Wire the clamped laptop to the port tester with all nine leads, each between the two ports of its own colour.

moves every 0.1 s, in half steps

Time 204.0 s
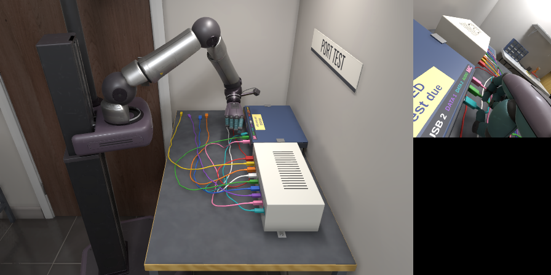C532 R530666522500595469500469405007t517531606i518564608m506544574r490540566l479539560e498561513

R500512494
hold
hold
R498498498t500504500i500496500
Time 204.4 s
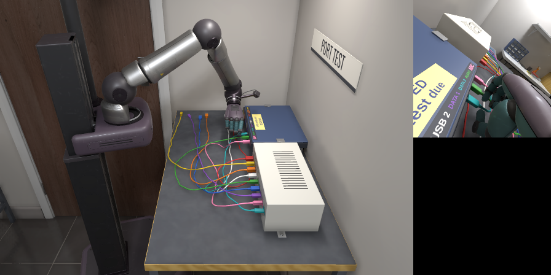C532 R531668521500595469500469405007t517531606i518564608m506544574r490540566l479539560e499562513

hold
Ri501496500
Rt500502500i501496500
Ri501496500
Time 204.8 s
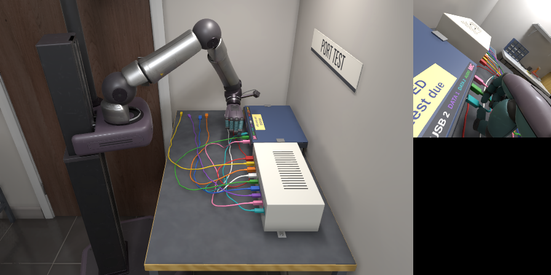C532 R530668521500595469500469405001t518535606i519559608m507544574r490540566l479539560e498562513

Rt500501500i500496500
Rt500497500i500496500
Ri500496500
Rt500499500i500501500
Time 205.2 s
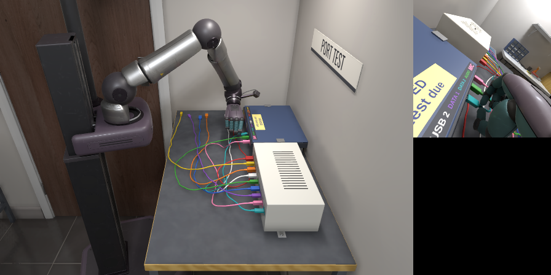C532 R530668521500595469500469405000t517534606i519554608m507544574r490540566l479539560e498562513

Rt500504499i500499499m500500499l500501499
Rt500504500i500498500m499500500l500501500
Rt500505500
hold
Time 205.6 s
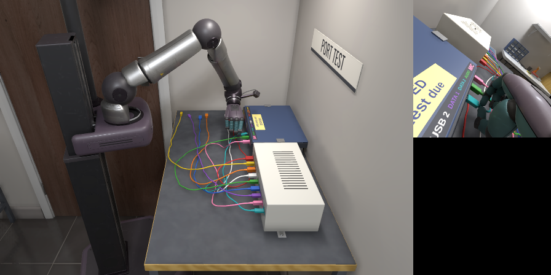C532 R530668521500595469500469405000t517537606i519553608m506543574r490540566l479539559e498562513

Rt500499500i500500499
Rt501503498i501496497m500500499r500500499l500500499
Rt501506496i502492495m501500497r500500497l500500497
Rt501510495i502490495
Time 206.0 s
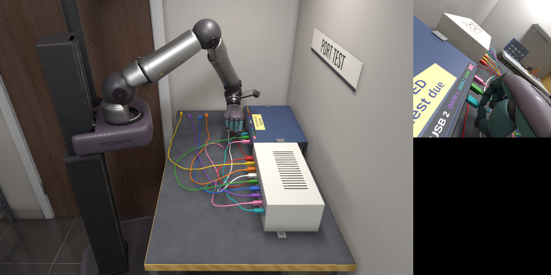C532 R530668521500595469500469405000t517537606i519553608m506543574r490540565l479539559e498562513

Rm500500497r500500497
Rt501507496i500493496m500500497r500500497l501501498
Rt501506497i501495497m500500497l501501498
Rt501505497m500500497r500500497l501501498
